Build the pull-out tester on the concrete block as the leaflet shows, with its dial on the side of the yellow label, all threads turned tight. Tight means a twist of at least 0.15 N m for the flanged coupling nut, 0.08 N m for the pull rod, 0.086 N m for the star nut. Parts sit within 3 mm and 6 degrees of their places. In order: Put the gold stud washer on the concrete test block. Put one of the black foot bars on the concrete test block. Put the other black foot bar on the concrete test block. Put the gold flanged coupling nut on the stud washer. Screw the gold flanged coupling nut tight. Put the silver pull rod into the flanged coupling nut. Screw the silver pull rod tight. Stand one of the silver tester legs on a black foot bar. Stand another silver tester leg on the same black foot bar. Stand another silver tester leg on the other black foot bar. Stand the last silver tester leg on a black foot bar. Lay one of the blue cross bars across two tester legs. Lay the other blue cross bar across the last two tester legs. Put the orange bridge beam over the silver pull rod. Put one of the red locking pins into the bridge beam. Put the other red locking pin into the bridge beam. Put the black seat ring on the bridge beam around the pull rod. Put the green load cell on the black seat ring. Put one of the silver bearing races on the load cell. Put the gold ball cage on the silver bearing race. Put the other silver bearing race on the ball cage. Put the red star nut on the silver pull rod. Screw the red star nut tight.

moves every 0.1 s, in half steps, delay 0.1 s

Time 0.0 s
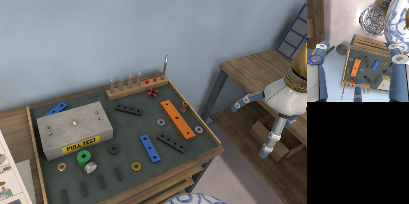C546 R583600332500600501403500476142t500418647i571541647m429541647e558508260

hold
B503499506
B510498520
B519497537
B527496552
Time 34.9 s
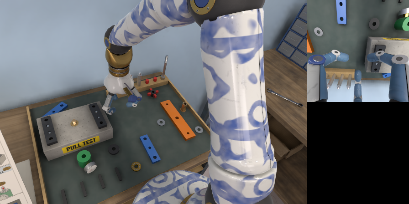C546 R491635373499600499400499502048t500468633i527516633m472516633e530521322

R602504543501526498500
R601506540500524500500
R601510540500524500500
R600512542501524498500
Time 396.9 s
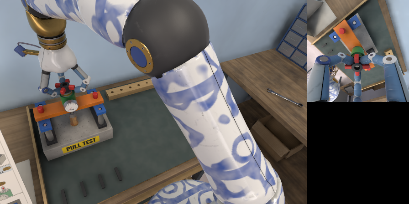C546 R450608358500600500555500583029t500481631i515506632m471516634e508530304

hold
R501498498500504500500
R501498498500510500500m513492493
Rt500501500
Ri486502493
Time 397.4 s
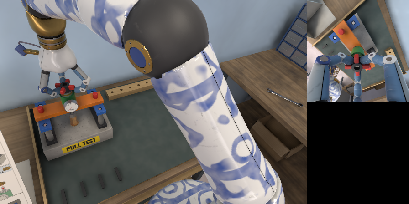C546 R450609358500600500559500581029t500481631i515506632m471516634e508530304

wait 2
Rt500501500i494500497m507496497
Rt500500499i499500500m501500500
Rt500499500i501501500m499500501
Rt500498500i501501500m499500503
Rt500497500i501502499m498500503
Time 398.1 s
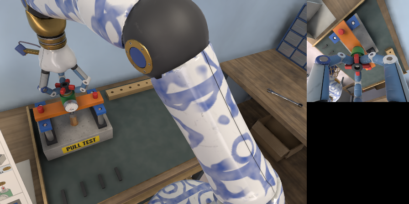C546 R450608358500600500559500581032t500480631i517506632m470518635e508530304

Rt500497500i501502499m498501504
Rt500490502i511509500m493504509
Rt500488507i521516509m489506508
Rt500484514i524518515m489507506
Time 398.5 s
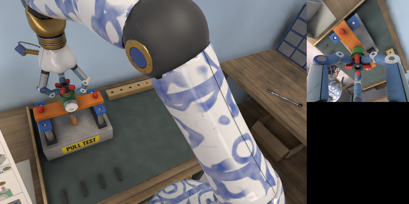C546 R450608357500600500559500581047t500472632i523511632m464521643e508530304

Ri513509511m494504502
Rt500493506i502501505m499501501
Rt500496502m502499500
Rt500499500i497498500m503498500
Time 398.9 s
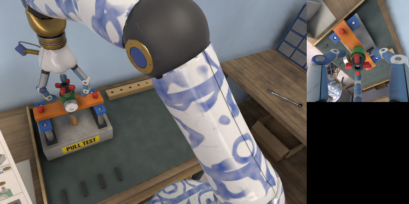C546 R450608358500600500559500581075t500459646i540523645m456525647e508530304

Rt500499500m504498500
Rm504498500
Rm504498499
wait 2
R500498500
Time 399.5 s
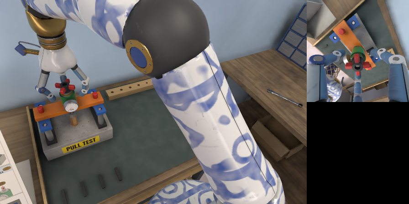C546 R450608358500600500559500581070t500457646i537521645m463522646e508530304

R500496500
R500482500
R502462501
R505440496
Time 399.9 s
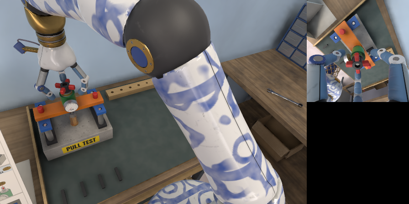C546 R450604358500600500559500581070t500457646i537521645m463522646e509529303

R507418488
R515408474
R524410456
R532428442
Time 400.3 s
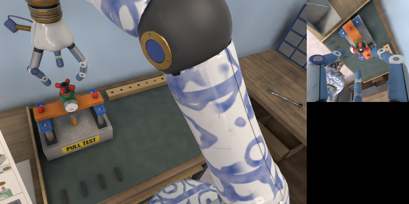C546 R452589354499600500559500581070t500457646i537521645m463522646e512526301

R538450432
R535476437
R527498451
R518510469
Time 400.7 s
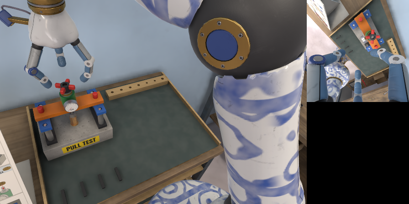C546 R459580341499600500559500581070t500457646i537521645m463522646e523517292

hold
hold
hold
R500500500
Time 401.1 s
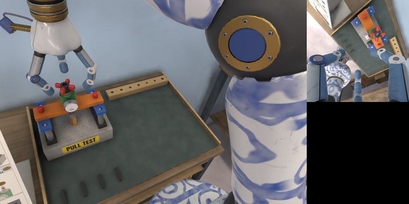C546 R461581338500600500559500581070t500457646i537521645m463522646e526515289

hold
hold
hold
hold
